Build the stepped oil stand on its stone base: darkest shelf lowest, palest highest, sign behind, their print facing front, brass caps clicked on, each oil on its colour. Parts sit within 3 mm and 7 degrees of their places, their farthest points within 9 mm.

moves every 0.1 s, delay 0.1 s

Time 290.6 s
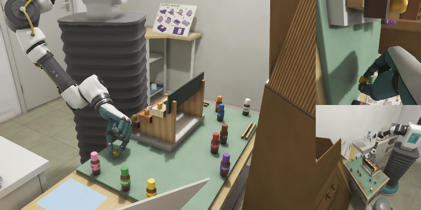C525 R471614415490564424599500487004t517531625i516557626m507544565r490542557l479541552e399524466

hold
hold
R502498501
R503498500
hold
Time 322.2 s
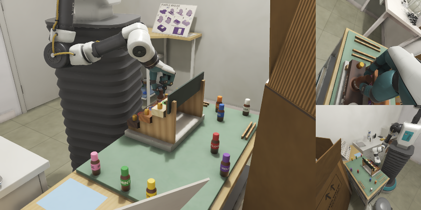C525 R505595483500600500576500565006t516532624i516560626m507545563r490543556l478541551e415562490

R501499501
hold
Rt501505499i501494498
Rt500500501i500499500
Rt500498500i500502500
Rt500496500i499504500
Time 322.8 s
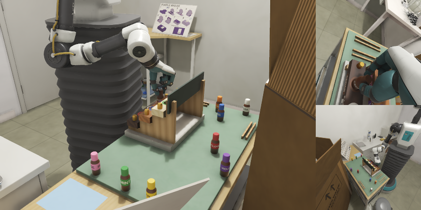C525 R505596483500600500576500565007t516531624i516561626m507545563r490543556l478541551e415562491

Rt500494499i499508499m500500502r500499502l500499501
Rt500494500m500498506r500496503l501497503
Rt500497500m500499504r500499505l501498505
Rt499500500i500501500m500499507r500499504
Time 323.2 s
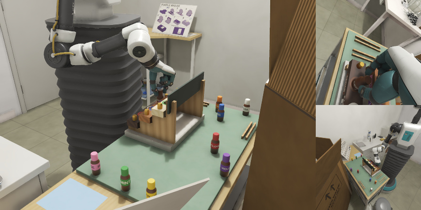C525 R505596483500600500576500565016t515525624i515567625m507545565r490542557l478540552e415562491

R501493501t500501500m500500505r500501505
R501482501500501500500m500500505r500499505l500501503
R507468502500504500500
R517458503500507500500m499500502r500500502l500500502
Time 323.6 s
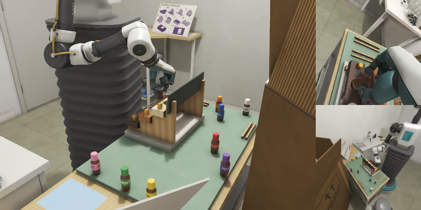C525 R505593483500600500576500565016t515525624i515569625m507544572r490541563l479539556e415561490

R529455504500507500500r500500501l500500501
R540459506500505500500l500500501
R549465506500503500500m500500501l500500501
R554471505500502500500
